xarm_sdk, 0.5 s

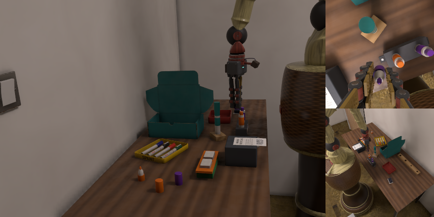R 379 50 167, 1 1 -100, -40 -92 -1, 21. Base. Camera 354 1453 531, 23 -94 -26, -97 -22 -7
arm.set_servo_cartesian([379.1, 50.0, 167.4, -179.3, -0.2, -23.5])
arm.set_gripper_position(138)
base.move(0.0, 0.0, 0.0)

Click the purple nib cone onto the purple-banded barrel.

arm.set_servo_cartesian([362.6, -40.6, 173.1, -179.8, -0.4, -5.4])
arm.set_gripper_position(55)
base.move(0.2, 0.0, 0.0)
